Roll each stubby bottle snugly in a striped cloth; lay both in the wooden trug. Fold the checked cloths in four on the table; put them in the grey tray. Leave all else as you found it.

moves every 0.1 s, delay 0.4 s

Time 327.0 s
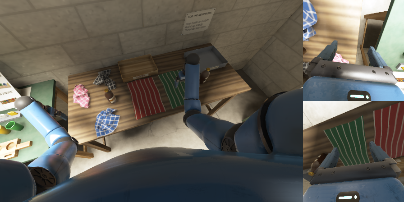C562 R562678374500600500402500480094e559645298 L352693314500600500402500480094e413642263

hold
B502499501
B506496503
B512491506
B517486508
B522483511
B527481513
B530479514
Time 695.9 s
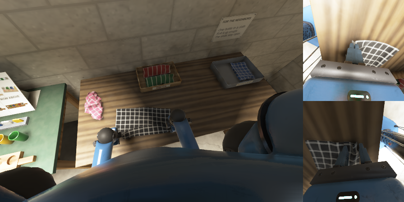C562 R540706305500600500524500403034e565653229 L452703288496598517476483596003e449650198

R499503498500502500500
R498506497500503500496
R498509496500504500500
R498511496500505500494
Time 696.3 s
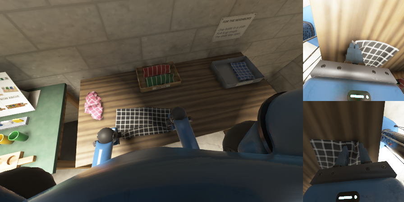C562 R540704306500600500524500403034e565653230 L452703288496598517476483596003e449650198

R498510497
R499507499
R500504499
hold
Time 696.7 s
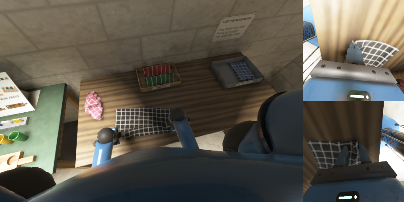C562 R540707305500600500520500402034e565653229 L452703288496598517476483596003e449650198

hold
R500500500500500500493
hold
hold
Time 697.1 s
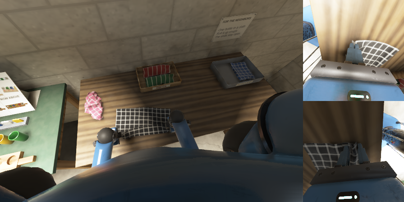C562 R539710304500600500517500402028e566653228 L452703288496598517476483596003e449650198

hold
R500500500500500500491
hold
R500500500500500500495
hold
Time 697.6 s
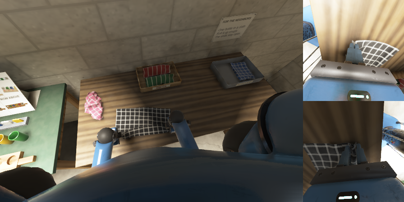C562 R539710304500600500517500402021e566653228 L452703288496598517476483596003e449650198

hold
hold
R500500499500500500497
hold
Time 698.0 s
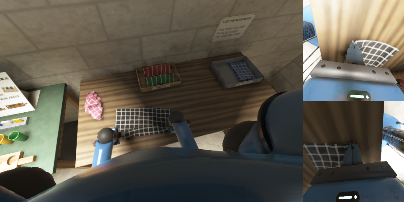C562 R539710304500600500517500402005e566653228 L452703288496598517476483596003e449650198

hold
hold
hold
hold
R500498500
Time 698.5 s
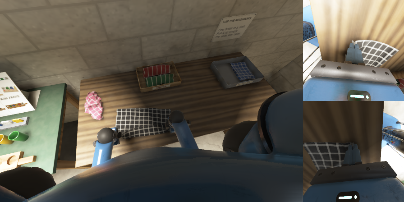C562 R539710304500600500517500402003e566652228 L452703288496598517476483596003e449650198

R500496500501500500500
R500492501502500501500
R500489501503499501500
R500486501504499501500
R500484501505499501500
R500483502505499501500
R500483501504499501500
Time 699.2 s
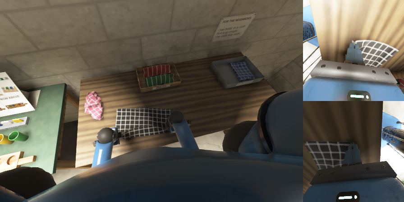C562 R539708304500600502517502402003e566652227 L452703288496598517476483596003e449650198

R500483501504499501500
R500484502504499501500
R500485501504499501500
R501488500503500500500
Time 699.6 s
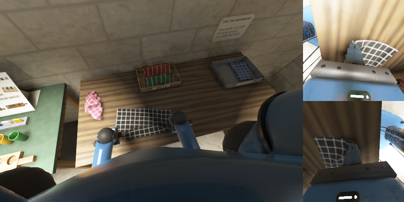C562 R539702304498600508519509402003e568651225 L452703288496598517476483596003e449650198

R501491501502500500500
R500494501
R499498500501500500500
R500500500
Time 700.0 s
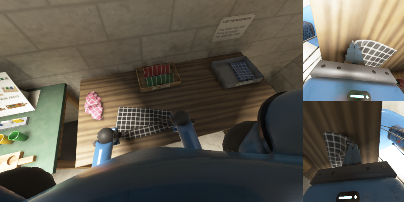C562 R539694305496599514520515403003e568650222 L452703288496598517476483596003e449650198

R500500500
hold
hold
hold
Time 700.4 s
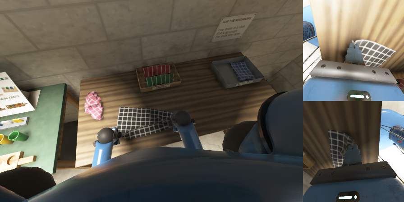C562 R539692305496599517520517404003e569650222 L452703288496598517476483596003e449650198

L499500501 B500499500
R499500501 B499498500
R498500502 L498499502 B498498500
R497499502 L498499502 B497498500
R497499502 L497500502 B496497501
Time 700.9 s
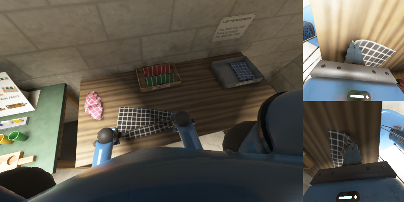C562 R539692305496598517520517404003e569650222 L452703288496598517476483596003e449650198

R496500503 L495500503 B496496501
R495500503 L495500504 B496495501
R494500504 L495500504500501500500 B495495500
R494500506 L494500505 B494494500
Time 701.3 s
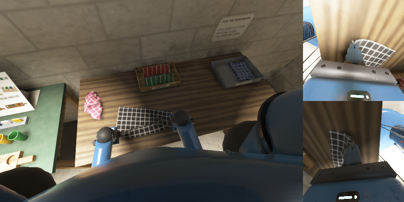C562 R538692306496598517520517404003e569650223 L451703289496598517476483596003e450650199

R493499505 L493499506 B493494501
R492499504 L492499506 B493493501
R492500506 L492500506 B492492501
R492500507 L491500506 B492492501
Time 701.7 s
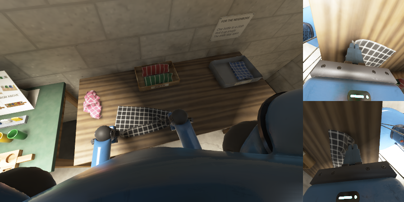C562 R536692307496598517520517404003e569651226 L448703291497598517477483596003e451651201

R491500507 L491499507500500501500 B491492501
R490500507 L490499508 B491491501
R490499507 L489500508 B491490502
R489499508500501501500 L489500509 B490490502
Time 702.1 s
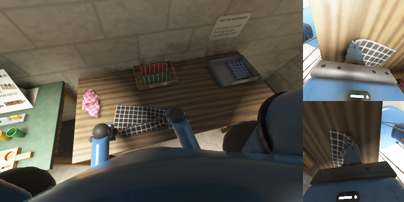C562 R532692310496599517520517404003e568653230 L445703294497598517477483596003e453652204

R489500508 L489500509 B489490501
R489500508 L489500509500501500500 B489490501
R488500508 L488499509 B489489502
R488499509 L488500509 B489489502
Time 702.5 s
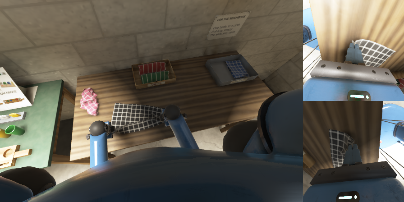C562 R528692313496598517520517404003e567654235 L440703297496598517477482596003e455653208

R488499509 L488500510 B489489501
R488500509 L487499510 B489489501
R487500510 L487499510 B488488502
R487500509500501500500 L487500510 B488488502
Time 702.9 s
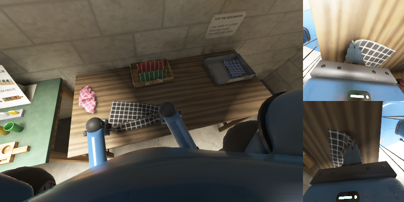C562 R523692317496599517519517403003e564655241 L435703301496598517478482596003e455654214

R487499509 L487500510 B488488501
R488499509 L487499510 B488488501
R487500509 L487500511500501500500 B488488502
R487500509 L487500511 B488488502
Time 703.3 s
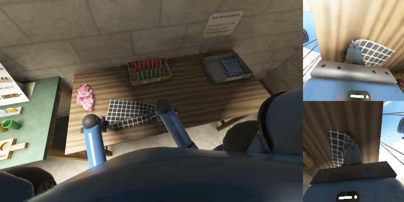C562 R517692321496599517519517403003e561656247 L429703306496598517478482596003e455656220

R488500510 L488500510 B488489502
R488499510 L488499510 B489489501
R488499508 L488499509 B489489501
R488499509501501500500 L488500510 B489489502
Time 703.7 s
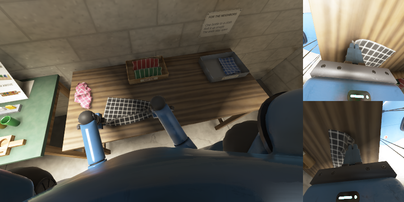C562 R511692325496599517518517403003e557657253 L423703311497598517479482596003e453656226

R489500509 L488500509 B489489502
R489500508 L488499509 B489489501
R489500508 L489500509 B489490501
R490499508 L490500509500501500500 B490491501
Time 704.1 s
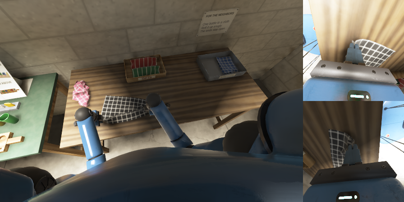C562 R506692329496599517518517403003e554656258 L418703315497598517479482596003e451657232

R490499507 L490500508 B491491501
R490500507 L490499508 B491491501
R491500507 L491500507 B492491502
R492500507 L492499507 B492492501
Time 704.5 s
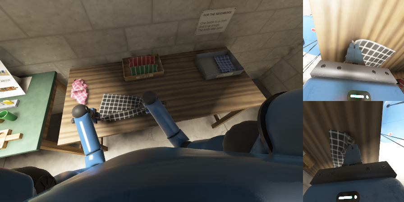C562 R501692333496598517517518403003e550656262 L412703319497598517479482596003e448656237

R492500506 L493500506 B493493501
R492499505 L493500506 B493493501
R493499505500501500500 L493500505 B494494501
R494500505 L493499505 B494495501
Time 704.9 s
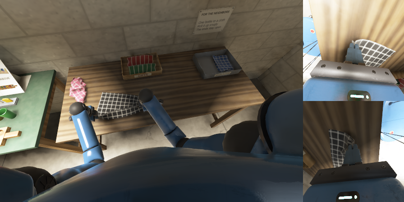C562 R497692336497598517517518403003e547655266 L408703322497598517480482596003e446656242

R495500504 L494499505 B495495501
R496499503 L496500503 B496495500
R497500503 L497500503 B496496500
R497500502 L497500503 B497497500
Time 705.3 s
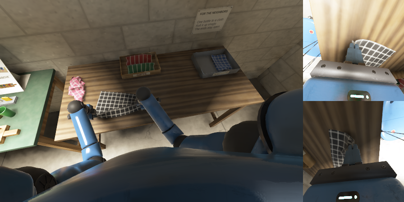C562 R493692339497598517516518403003e544655269 L405703325497598517480482596003e444656245

R497499501 L497500502 B498498501
R498499501 B499499501
L498500501
hold
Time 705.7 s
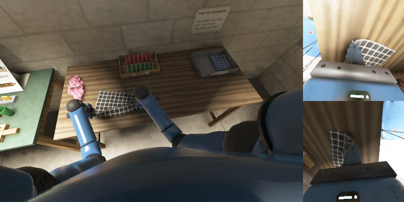C562 R491692340497598517516518403003e543654270 L403703327497598517480482596003e443655247

R500500500
R500500500
hold
hold
